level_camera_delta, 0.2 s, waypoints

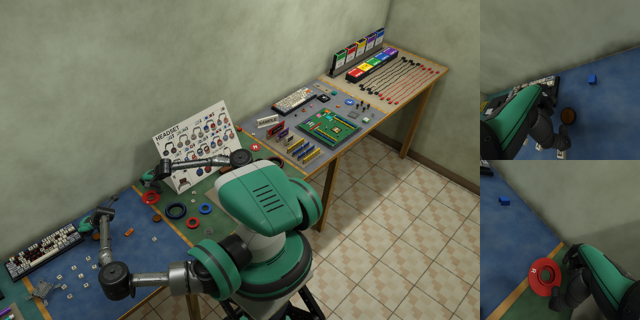R -413 1388 1230, 0 100 0, -84 0 54, 33, tips 16 14 109, 15 80 110, 6 43 75, -10 40 66, -22 39 60. L -615 1391 991, 0 100 0, 95 0 -30, 30, tips 16 -16 107, 16 -79 108, 6 -44 74, -10 -41 66, -21 -39 60. Base. Camera 1426, 0 70 72, 100 0 0

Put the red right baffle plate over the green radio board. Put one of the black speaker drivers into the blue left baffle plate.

R497507495500500500501t500500500i500500500m500500500r499500500l500500500 L500508500500500500499t501499500i500501500m500500499r500500500l500500500 B500500500
